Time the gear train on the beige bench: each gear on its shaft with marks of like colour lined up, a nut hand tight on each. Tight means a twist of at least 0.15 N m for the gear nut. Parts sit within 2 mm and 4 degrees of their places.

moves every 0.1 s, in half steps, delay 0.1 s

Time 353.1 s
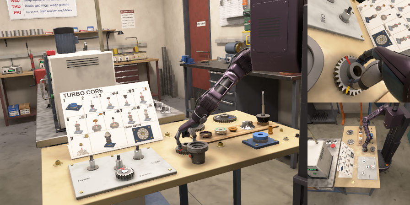C513 R526613533500600500408500539046t513511605i519570605m505571605r491534555l482533550e596536560

hold
Rt500506500i500494500m500494500l500500499
Rt500512500i500488500m500488500
Rt500512500i500488500m500488500
Rt500511500i500497500m500494500
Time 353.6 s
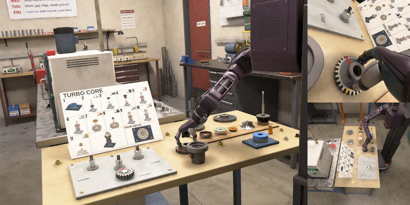C513 R526613533500600500408500539043t513512605i520567606m506567605r491534556l482533550e596536560

R499500497498500499500t500506499i499497499m500497499r500500499
Rt502522495i499490498m500491497r500500498l500500498
R499500497500500500500t504534488i498482496m499484494l501500498
Rt504537485i498480495m499482493r500500497
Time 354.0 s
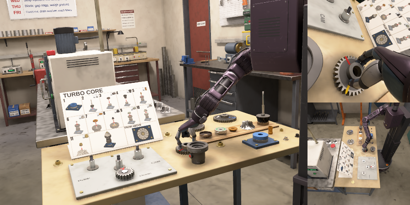C513 R526613533500600500408500539037t512515605i520565605m506565605r491534555l482533549e596536560

Rt504538485i498478495m499480493l501501498
Rr500500498
Rr500500498l500500498
Rt505538484i498479494r500500498l500500498
hold
Rr500500498l500500498
R499494497
R499488497
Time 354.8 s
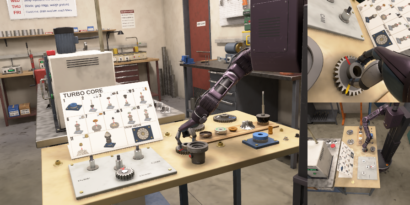C513 R526613533500600500408500539036t512516605i520564605m505564605r492534550l482533544e596536560

R499476497r500501498l500501499e496480511
R499462497
R501446498500498500500
R499430497500492500500
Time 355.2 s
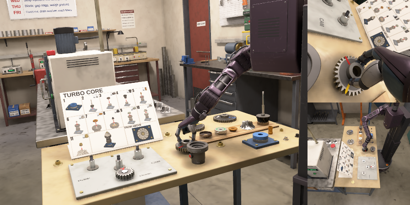C513 R526608533500600500408500538036t513516605i520564605m505564605r492535548l482534543e595533561

R499420497500482500500
R501418498502474501500e501432530
R501426498502474501500e501430528
R502438496500476500500
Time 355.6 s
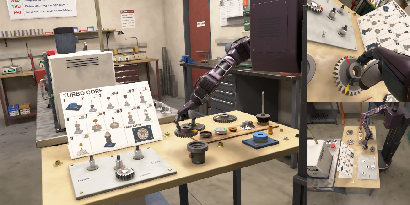C513 R526592533499600500403499525036t513515605i520564605m505564605r492535548l482534543e596522567

R502458496500484500500
R502474496500490500500
hold
hold
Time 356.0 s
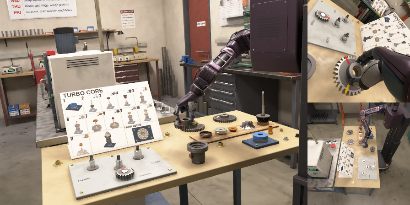C513 R527585533500600500401500515036t513516605i520564605m505564605r492535548l482534543e597514570

hold
B502503502
B506511508
B513523516
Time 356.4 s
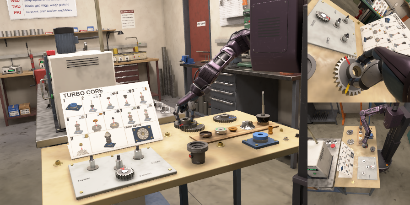C513 R526585532499600500401499514036t513515605i520564605m505564605r492535548l482534543e596514570

B519535524
B524545531
B527550536
B529555539
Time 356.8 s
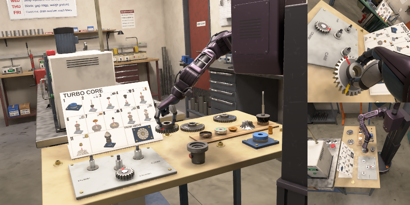C513 R503585523500600500400500507036t513515605i520564605m505564605r492535548l482534543e574514567

B529556539
B527552537
B525547534
B521539528
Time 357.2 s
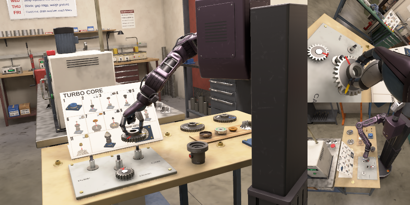C513 R471585506500600500400500495036t513516605i520564605m505564605r492535548l482534543e537514558

B515528520
B509515511
hold
Rt503538484r500501499l500501499
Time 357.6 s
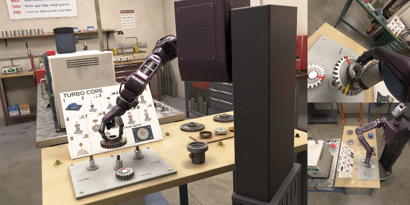C513 R457585497500600500400500490036t513516605i520564605m505564605r492535548l482534543e517514551

hold
hold
hold
hold
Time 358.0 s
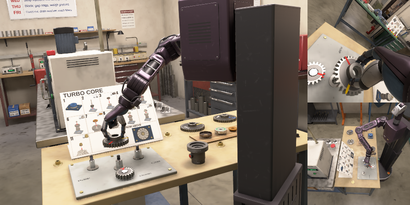C513 R458585498500600500400500490036t512516605i520564605m505564605r492535547l482535542e517514551

hold
hold
hold
hold
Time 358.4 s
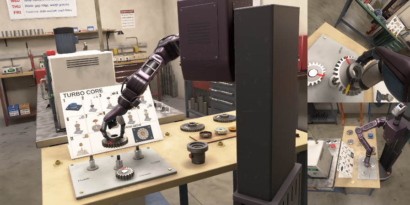C513 R458585498500600500400500490036t512516605i520564605m505564605r492535547l482535542e517514551

R500492497500498500500
R500488497500494500500
R501482496500486500500
R503476494500480500500
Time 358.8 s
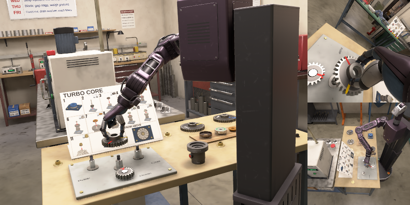C513 R458584498500600500401500487036t512516605i520564605m505564605r492535547l482535542e517513552

R504470493500474500500
R505472491500468500500
R505494491500464500500
R503520491500462500500
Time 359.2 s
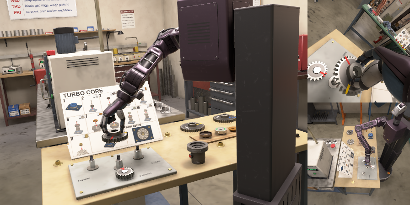C513 R459580497500600500406500467036t512516604i520564605m505564605r492535547l482535542e517506553

R501534493500462500500e478484485
R501536496500462500500
R501532496501462499500
R501530496500464500500
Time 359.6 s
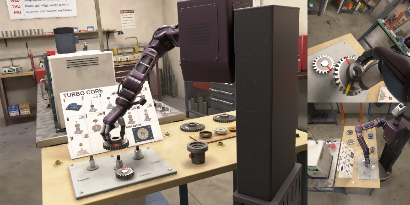C513 R459588496500600500418500442036t512516604i520564605m505564605r492535547l482535542e513503550

R500524497500472500500
R501518499500478500500
R501510499501484501500
R501504499501490501500
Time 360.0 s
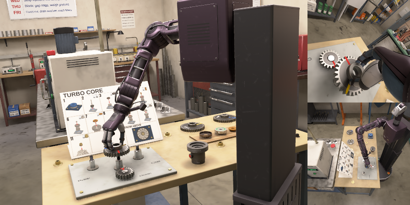C513 R459594496500600500432500427036t512516604i520564605m505564605r492535547l482535542e506499544

hold
hold
hold
hold
R501496496
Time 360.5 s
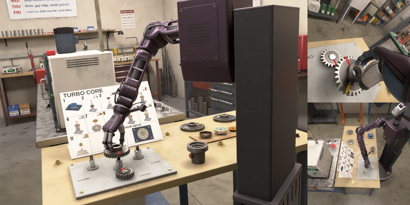C513 R459594496500600500434500425036t512516604i520564605m505564605r492535547l482535542e504499542

R504496496
Rt506538484r500501500
hold
hold
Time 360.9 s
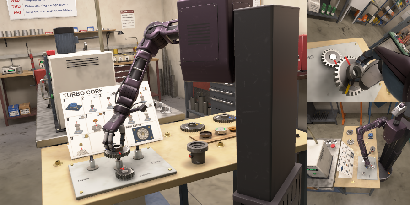C513 R459594496500600500434500425036t512516605i520564605m505564605r492536547l482535542e504499542

R501496499499500499500
R501500501
R503502503499502499500
R504506501
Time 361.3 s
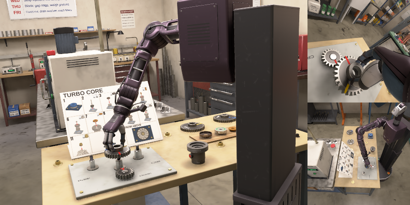C513 R459595496500600499434500425036t513516605i520564605m505563605r492536547l482535542e504499542

R503506500
R500506497t503538484i498478494
R500506497
R500506497
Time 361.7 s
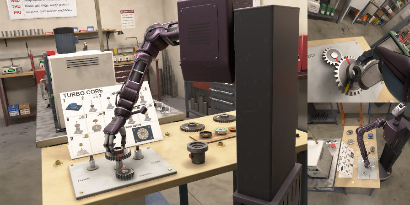C513 R459598497501600499433500426036t513515605i520564605m505563605r492536547l482535542e504502542

R501506499
R501504499
R501504499
R500506497
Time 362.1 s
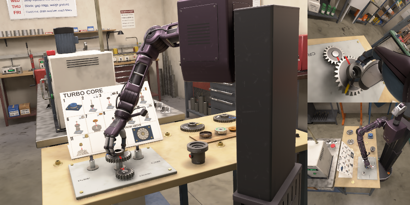C513 R459599497501600499433500426036t513515605i520564605m505563605r492536547l482535542e504503542

R501506496
R501506496
R500506497
R501506499
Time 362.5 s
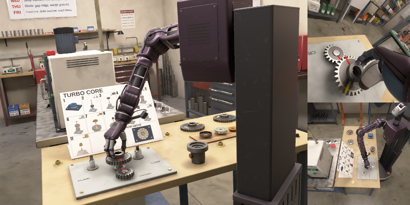C513 R459602497501600499433500426036t513515605i520564605m505563605r492536547l482535542e504505541

R501506499
R500506497
R500506497
R500506497
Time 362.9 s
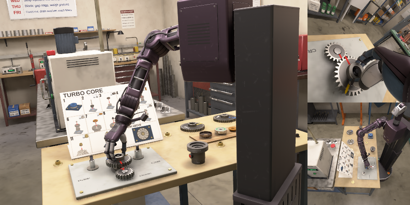C513 R459604497501600499433500426036t513515605i520564605m505563605r492536547l482535542e504507541

R503506497
R503506497
R500506497
R500506497
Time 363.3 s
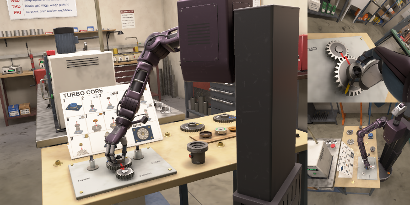C513 R459607497501600499433500426036t512515604i520564605m505564605r492536547l482535542e504510540

R500504497
R500504497
R500504497
hold
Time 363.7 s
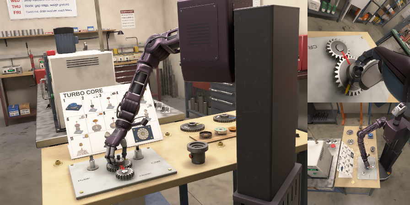C513 R459609497501600499433500426036t512515604i520564605m505563605r492536547l482535542e504511540

hold
R501502499t501524493i498487497m500488496
Rt500504500i500498500m500498500
R501500499t500498500i500502500m500502500
R501498499t500497500i500504500m500504500
R501494499t501491499i500508500m500508500r500499501l500499501
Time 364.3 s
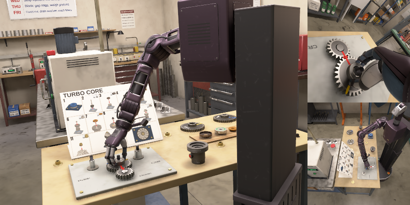C513 R459609497501600499433499426039t512513605i520565605m505565605r492536547l482535542e504511539

R501486499t501483499i500517500m500517500l501498502
R500476497t501488500i500511500m500511500r500498505l500499503
R500464497t500494500i500504499m501505499r500499503l501498504
R503448500500506500500t500501500r500499506l500499505
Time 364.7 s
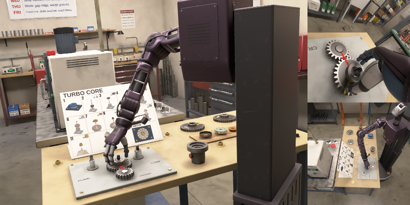C513 R459605497501600499433500426068t513499604i520580606m505579606r492534550l482534545e504507541

R509436505500516503500i500498500
R525438523499530507500m500499500r500500504e592518583
R543446545501540514500l500500501
R553462563501544523500l501500501
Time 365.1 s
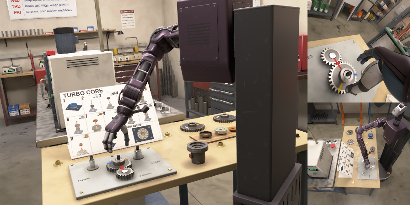C513 R461594499498600499425498434064t513501604i520578605m506578605r492534554l482533549e514506551

R556476569503546530500
R556488566504546531500
R555496562505546532500
R555500562507544534500e637558488
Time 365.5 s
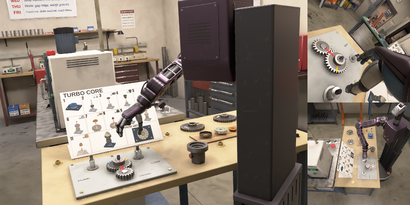C513 R472588513480598504409483461064t513501604i520577606m505577605r492534555l483533550e547523563

R556502566507544534500e627546478
R558504567507544531500e612534473
R560506567505546530500e598526471
R561504567504546525500e580510476
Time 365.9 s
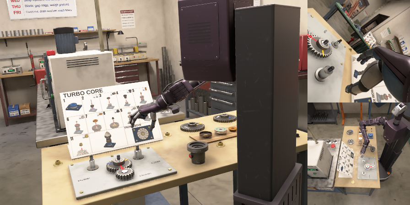C513 R483587528461590518408462490064t513501604i520577606m505577605r492534555l483533550e574533559

R561504570502548518500
R559504574499550513500
R561504578495552509500
R562504577493552507500
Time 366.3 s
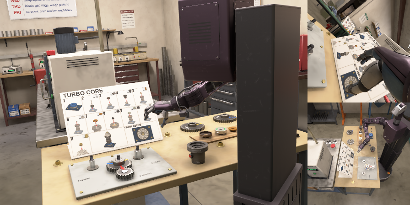C513 R496587544457584533416449521064t513501604i520577606m505577605r492534555l483533550e588533555

R562504577493550507500
R559504577492550506500e520480502
R559504577490550505500
R558502579484550499500
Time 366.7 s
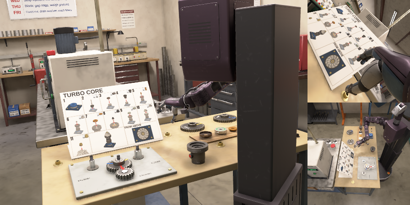C513 R509587561466584542432447551064t513501604i520577606m505577605r492534555l483533550e594530554

R555502576477548495500
R552500573472546495500
R549500570470544494500
R549502570467544494500
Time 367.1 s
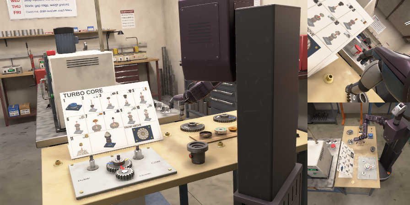C513 R521587577482591538455458579064t513501604i520577606m505577605r492534555l483533550e597523556

R548504569467542494500
R549510568467542494500
R548516566467544494500
R545530563472546495500
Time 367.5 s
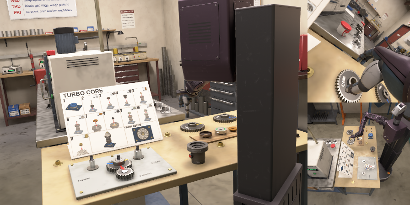C513 R533589592494598519481481596064t513501604i520577606m505577605r492534555l483533550e598517558

R539544555476544497500e473516508
R527548539484538496500
R516546521491530497500
R506534505497520500500
